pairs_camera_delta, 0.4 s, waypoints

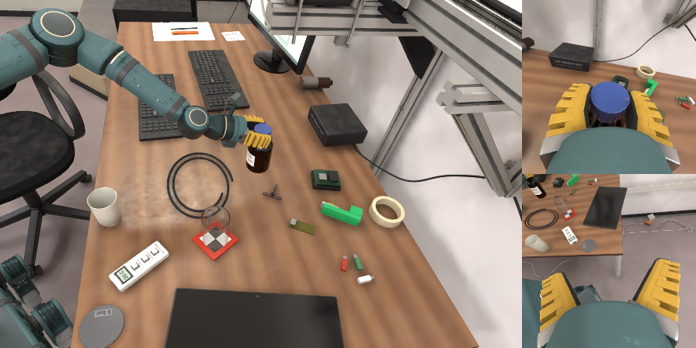R -502 244 296, 66 30 68, 33 70 -63, 87. L 5 -115 898, 89 7 45, 27 73 -63, 46. Camera 757, 11 -68 -73

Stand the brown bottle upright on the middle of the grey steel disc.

R: position x=+0 y=+0 z=+0 | L: position x=-122 y=+54 z=-69 rotation rx=-2.4 ry=+15.3 rz=+16.0 grip=-14
